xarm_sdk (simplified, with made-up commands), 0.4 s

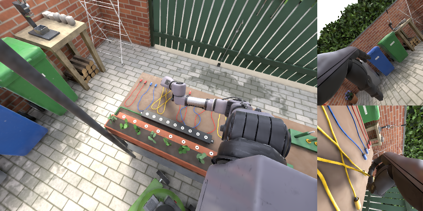R 405 -627 41, 8 -61 -79, 99 -2 11, 0, tips 14 39 108, 21 53 109, 5 44 69, -11 40 61, -27 37 55. L 416 322 138, 55 1 -83, -82 16 -54, 96, tips 15 12 123, 26 -105 124, 5 -106 125, -16 -106 122, -40 -102 103. Base. Head -63 60. Camera 190 -59 782, 23 -44 -87, -89 -45 0
right.set_servo_cartesian([405.3, -627.0, 41.4, 172.3, 37.0, 84.4])
right.set_gripper_position(0)
right.move_thumb(14.4, 38.7, 107.6)
right.move_index(21.4, 53.2, 109.3)
right.move_middle(5.0, 43.6, 68.8)
right.move_ring(-11.4, 40.0, 60.8)
right.move_little(-27.1, 37.5, 55.3)
left.set_servo_cartesian([416.1, 322.3, 138.4, -146.9, 5.7, -97.6])
left.set_gripper_position(850)
left.move_thumb(15.0, 12.0, 123.1)
left.move_index(25.9, -105.4, 124.4)
left.move_middle(5.0, -106.2, 125.3)
left.move_ring(-16.1, -106.3, 121.7)
left.move_little(-39.7, -102.0, 103.2)
base.move(0.0, 0.0, 0.0)
head.move(-63.0, 60.2)

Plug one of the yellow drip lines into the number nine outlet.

right.set_servo_cartesian([414.4, -558.5, 90.8, 182.1, 13.6, 83.7])
right.move_thumb(16.4, 44.7, 104.7)
right.move_index(20.4, 46.3, 105.5)
right.move_middle(5.0, 43.7, 63.9)
right.move_ring(-11.5, 41.4, 56.8)
right.move_little(-27.2, 38.8, 51.9)
left.set_servo_cartesian([416.1, 322.0, 138.3, -147.0, 5.7, -97.6])
head.move(-62.9, 60.2)
